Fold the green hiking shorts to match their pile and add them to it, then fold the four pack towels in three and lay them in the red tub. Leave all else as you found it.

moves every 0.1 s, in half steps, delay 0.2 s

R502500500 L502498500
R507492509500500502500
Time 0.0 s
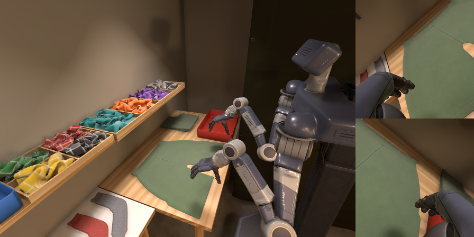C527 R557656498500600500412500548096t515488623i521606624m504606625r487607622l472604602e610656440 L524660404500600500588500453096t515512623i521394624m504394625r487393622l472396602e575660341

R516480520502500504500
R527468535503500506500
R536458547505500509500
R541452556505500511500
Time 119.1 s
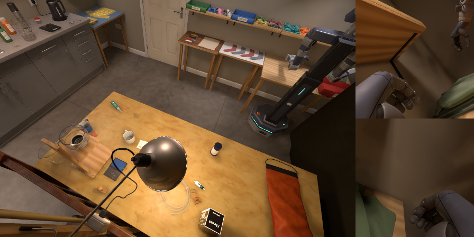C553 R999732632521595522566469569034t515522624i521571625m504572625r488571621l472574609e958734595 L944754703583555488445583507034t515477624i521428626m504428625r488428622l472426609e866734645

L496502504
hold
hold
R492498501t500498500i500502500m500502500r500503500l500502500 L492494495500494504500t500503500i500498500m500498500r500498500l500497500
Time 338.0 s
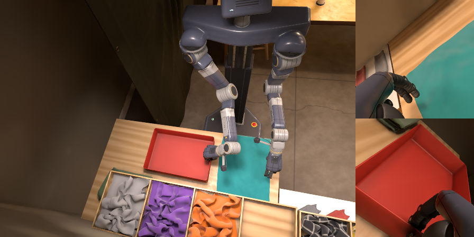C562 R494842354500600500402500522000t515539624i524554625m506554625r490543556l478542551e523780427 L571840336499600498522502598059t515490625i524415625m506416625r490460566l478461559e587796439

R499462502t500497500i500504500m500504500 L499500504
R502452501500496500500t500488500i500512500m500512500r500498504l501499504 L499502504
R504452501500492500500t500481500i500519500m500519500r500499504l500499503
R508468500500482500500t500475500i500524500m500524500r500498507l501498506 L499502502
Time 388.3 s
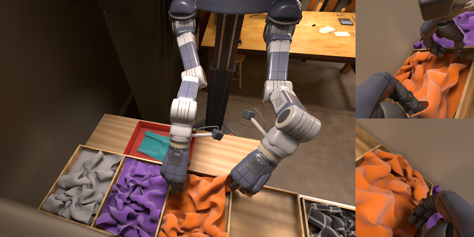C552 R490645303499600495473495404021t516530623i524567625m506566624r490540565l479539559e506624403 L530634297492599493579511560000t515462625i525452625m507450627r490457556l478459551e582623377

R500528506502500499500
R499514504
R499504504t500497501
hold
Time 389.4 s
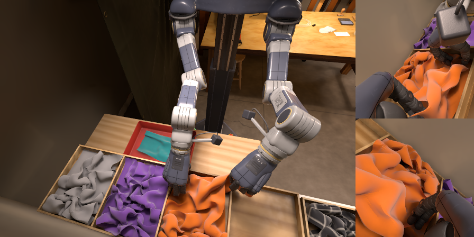C552 R490652303499600497474497403023t515528625i524566626m506566625r490540566l479539560e506627404 L530634297492599493579511560000t515462625i525452625m507450627r490457556l478459551e582623377

Rt500505500i500494500m500495500
Rt500505500i500494500m500495500
Rt500505500i500494500m500495500
Rt500505500i500493500m500495500
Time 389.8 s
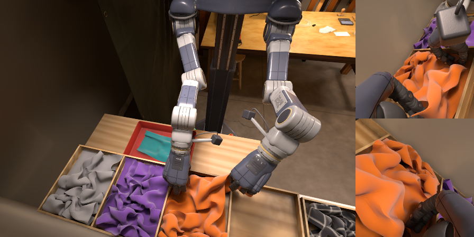C552 R491652303499600497474497403010t515534625i524558626m506560625r490540566l479539560e506627404 L530634297492599493579511560000t515462625i525452625m507450627r490457556l478459551e582623377

Rt500506500i500493499m500495500
Rt500506500i500492498m500494500
Rt500508499m500494499
Rt500505499m500493499
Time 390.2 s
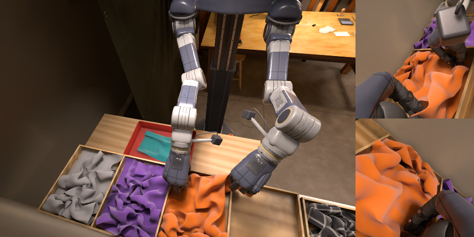C552 R490652303499600497474497403002t515536626i525552626m506556626r490540566l479539560e506627404 L530634297492599493579511560000t515462625i525452625m507450627r490457556l478459551e582623377

Rt501512496i497494498m500495497
Rt503530488i494487494m498487492r500500498l500500498
Rt505544477i492480490m497481488r500500497
Rt507549471i492475487m498478486l501500497
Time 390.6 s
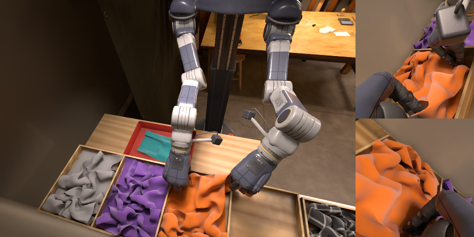C552 R490651303499600497474497403000t515536626i525550626m507552626r490540566l479539560e506627404 L530634297492599493579511560000t515462625i525452625m507450627r490457556l478459551e582623377

Rr500500497l501501497
Rr500500497
Ri491477488r500500497l500500498
Rr500500497l500500498
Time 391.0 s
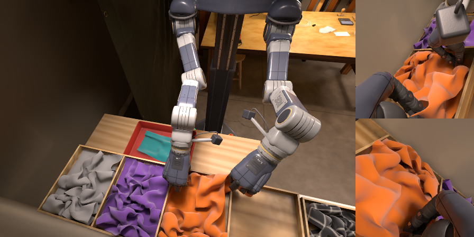C552 R490651303499600497474497403000t515538626i524549625m507552626r490540562l479540556e506627404 L530634297492599493579511560000t515462625i525452625m507450627r490457556l478459551e582623377

Rl500500498
Rr500501497l500501498
Rl500501498
Ri491479488
Rr499501499l500501499
Rl500501499
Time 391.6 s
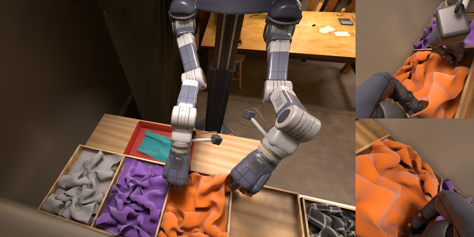C552 R490651303499600497474497403000t515538626i525548625m507552626r491541557l479541552e506627404 L530634297492599493579511560000t515462625i525452625m507450627r490457556l478459551e582623377

Rr499501499
Rr500501499
hold
hold
hold
Rr500501500
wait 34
R499486506496498501500 L505486503497498503500
R498470508491494502500 L513472505497496505500
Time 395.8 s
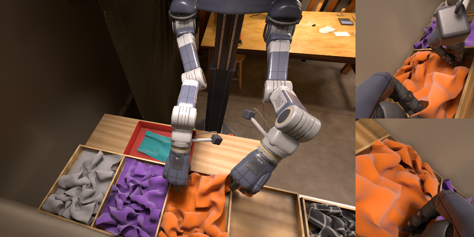C552 R490651303499600497474497403000t515538626i525549625m507552626r490543556l478542551e506627404 L530634297492599493579511560000t515462625i525452625m507450627r490457556l478459551e582623377

R499454510487492503500 L518460509494492509500
R499440514483492502500 L522448512491490512500
R499432518481490503500 L523440514489490512500e516508500
R499428518481488503500 L523436514489490512500e515504500
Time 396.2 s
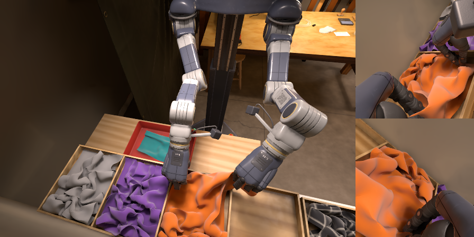C552 R490644304498599489479489403000t515538626i525549625m507552626r490543556l478542551e508630405 L533628297487598489575517563000t515462625i525452625m507450627r490457556l478459551e584626377

R499428518481488503500 L523436514488490514500e513504499
R501430519481490503500 L521436516488490514500
R505430520483494504500 L520434518489492512500
R507428522483496502500e513490499 L518434517487494511500
